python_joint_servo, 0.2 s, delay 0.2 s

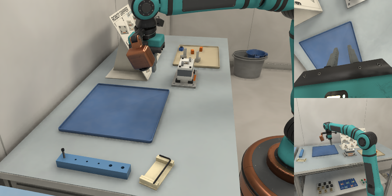R joints -37 13 79 -8 92 -58, 642 407 133, 2 -16 -99, -99 -10 0, 30. Camera 254 1189 495, 39 -78 -48, -90 -44 -2
arm.servo_j([-0.654, 0.219, 1.386, -0.138, 1.614, -1.017])
arm.gripper.move(0.030)

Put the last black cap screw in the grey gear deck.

arm.servo_j([-0.801, 0.380, 1.165, -0.222, 1.609, -1.472])
